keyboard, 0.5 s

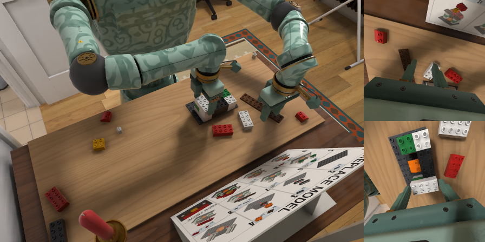R 73 612 496, 0 100 0, 48 0 -87, 71. L 271 601 442, 0 100 0, -87 0 -48, 39. Base. Camera 1470, 0 82 57, 100 0 0

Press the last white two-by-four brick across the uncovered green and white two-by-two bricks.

R> r30 e32 x25
